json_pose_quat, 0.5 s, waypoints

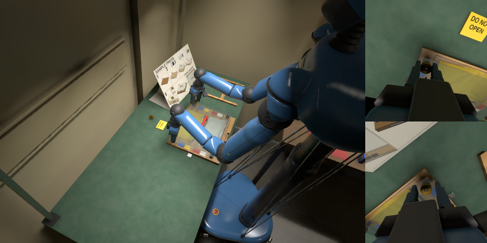R 587 -134 46, -1 0 -100, -21 -98 0, 45. L 492 196 44, 1 1 -100, 43 -90 0, 29. Base. Camera 44 812 1069, 36 -55 -75, -77 -63 9
{"right": {"position": [0.587, -0.134, 0.046], "rotation": [0.001, 0.994, -0.107, -0.004], "gripper": 0.045}, "left": {"position": [0.492, 0.196, 0.044], "rotation": [0.003, -0.975, -0.221, -0.004], "gripper": 0.029}, "base": [0.000, 0.000, 0.000]}

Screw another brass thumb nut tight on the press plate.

{"right": {"rotation": [0.001, 0.994, -0.106, -0.004]}, "left": {"position": [0.493, 0.196, 0.044], "rotation": [0.002, -0.999, 0.037, -0.005], "gripper": 0.023}}
